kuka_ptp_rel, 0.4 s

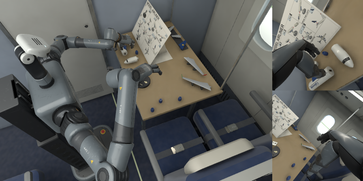R joints 48 95 -10 127 -96 71 -136, 474 -171 1217, 30 7 -95, 94 17 31, 96, tips 17 -13 122, 29 106 123, 6 107 125, -18 107 121. L joints 22 65 -27 119 33 -75 31, 583 317 961, 5 31 -95, -99 17 0, 57, tips 17 -10 124, 27 -83 125, 6 -84 125, -13 -40 67. Torso joints 652. Base. Camera 210 -648 1939, 21 51 -84, 88 -47 -6

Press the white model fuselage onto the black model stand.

R: PTP_REL {A1 -0.01, A2 0.03, A3 0.05, A4 -0.03, A5 0.06, A6 0.00, A7 -0.04}
L: PTP_REL {A1 -6.29, A2 2.44, A3 0.84, A4 -1.57, A5 -1.31, A6 7.45, A7 -0.55}
